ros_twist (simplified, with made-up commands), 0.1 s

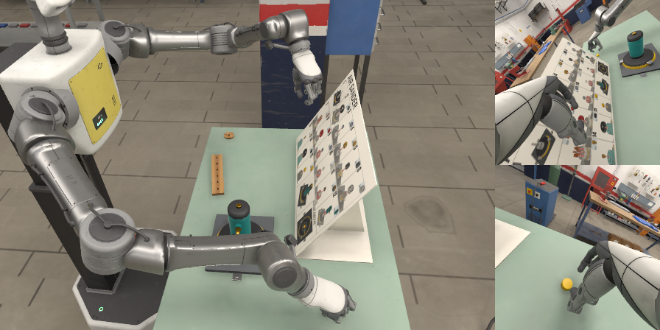R 817 -438 40, 4 17 -98, 99 -17 1, 21, tips 15 24 122, 18 77 123, 7 47 80, -11 43 71. L 731 138 254, 0 0 -100, -54 84 0, 15, tips 16 -29 122, 18 -72 124, 7 -47 80, -11 -44 71. Base. Camera 729 -917 910, -13 74 -66, 99 14 -4

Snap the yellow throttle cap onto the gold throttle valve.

right_twist: {linear: {x: 0.003, y: 0.030, z: -0.084}, angular: {x: 0.00, y: -0.03, z: -0.04}}
right_gripper: {position: 0.021}
right_thumb: {thumb_x: 0.000, thumb_y: 0.000, thumb_z: 0.000}
right_index: {index_x: 0.000, index_y: 0.000, index_z: 0.000}
right_middle: {middle_x: 0.000, middle_y: 0.000, middle_z: 0.000}
right_ring: {ring_x: 0.000, ring_y: 0.000, ring_z: 0.000}
left_twist: {linear: {x: 0.000, y: 0.000, z: 0.000}, angular: {x: 0.00, y: 0.00, z: 0.00}}
left_gripper: {position: 0.014}
left_thumb: {thumb_x: 0.000, thumb_y: 0.000, thumb_z: 0.000}
left_index: {index_x: 0.000, index_y: 0.000, index_z: 0.000}
left_middle: {middle_x: 0.000, middle_y: 0.000, middle_z: 0.000}
left_ring: {ring_x: 0.000, ring_y: 0.000, ring_z: 0.000}
cmd_vel: {linear: {x: 0.000, y: 0.000}, angular: {z: 0.00}}
